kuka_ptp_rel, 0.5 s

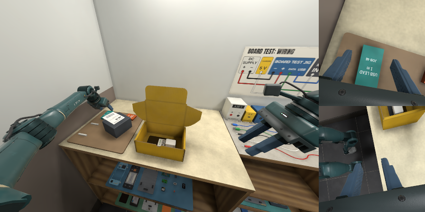R joints 62 54 -31 120 -71 102 -24, 365 -179 226, -1 50 -86, 100 0 -1, 35. L joints 70 47 -52 42 -111 63 -8, 663 527 65, 52 3 -85, 7 -100 1, 72. Torso joints 338. Base. Camera 118 19 470, 84 18 -51, 21 -98 0

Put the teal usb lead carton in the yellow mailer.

L: PTP_REL {A1 -2.35, A2 -2.29, A3 -0.12, A4 -3.83, A5 0.60, A6 -4.09, A7 -1.91}
